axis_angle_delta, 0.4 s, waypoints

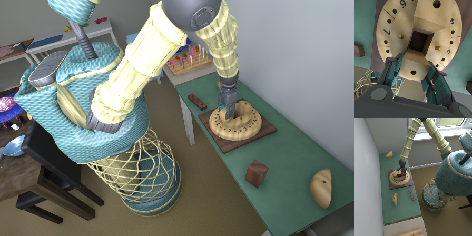R 615 -126 128, 0 0 -100, 19 -98 0, 52. Base. Camera 335 -764 803, 1 71 -71, 97 -17 -15

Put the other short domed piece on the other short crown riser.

rotation: 0.34 0.94 -0.01 0.5; gripper: 7.1
base: 0.0 0.0 0.0
